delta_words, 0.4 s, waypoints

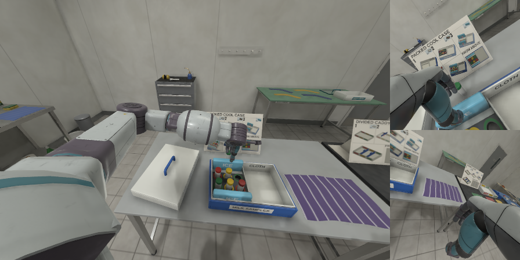R 568 466 -60, 0 100 1, 63 -1 78, 60, tips 22 18 153, 30 98 155, 6 98 155. L 212 549 559, 0 100 -3, -10 -3 -99, 50, tips 21 -23 153, 29 -93 155, 6 -95 155. Base. Head 39 34. Camera 698, 0 56 83, 100 0 0

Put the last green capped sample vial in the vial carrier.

R away 1 close 1t500500500i500500500m500500500 L right 21 down 10 away 84 tipaway 1 close 1t500500500i500500500m500500500 B500500500
